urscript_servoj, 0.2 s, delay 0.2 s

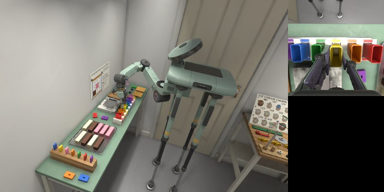R joints 51 109 -79 129 -57 89 79, 518 103 110, -21 0 -98, 2 100 -1, 25. Torso joints 617. Base. Camera 173 1206 947, 14 -84 -53, -96 -25 14
servoj([0.8962, 1.9021, -1.3768, 2.2439, -0.9908, 1.5560, 1.3770])
rq_move(202)
set_torso([0.617])
set_base([0.000, 0.000, 0.0000])

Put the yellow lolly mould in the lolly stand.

servoj([0.8903, 1.8817, -1.4310, 2.2665, -1.0429, 1.5188, 1.3836])
rq_move(210)
set_base([0.000, 0.000, 0.0001])
